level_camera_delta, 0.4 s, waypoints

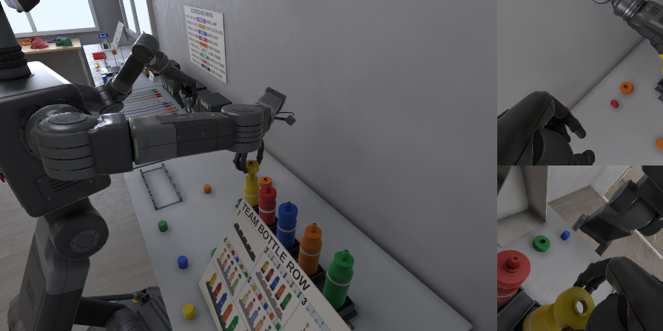R 1 528 792, 0 100 0, -78 0 -63, 47, tips 16 16 124, 24 78 125, 6 78 125, -10 42 56, -22 42 51. L -226 381 976, 0 100 0, -95 0 -32, 8, tips 15 -30 125, 15 -63 126, 6 -43 75, -10 -40 66, -22 -39 59. Base. Camera 732, -1 56 83, 100 1 0

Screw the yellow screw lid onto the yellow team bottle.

R501511502500501500486t502538488i498480496m500479494r500499501l500500500 L500500501501500500500t500500500i502501500m500500499r500500500l500500500 B500500500
